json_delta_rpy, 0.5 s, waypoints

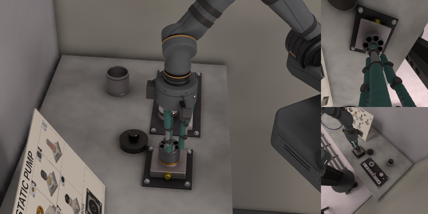R 279 375 958, -2 2 -100, 45 -89 -2, 26. Camera -591 926 1880, 68 -40 -62, -49 -87 3

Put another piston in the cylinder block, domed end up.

{"arm": {"position": {"x": 66.4, "y": -55.5, "z": 19.4}, "rotation": {"roll": -0.2, "pitch": -0.3, "yaw": 5.7}}}
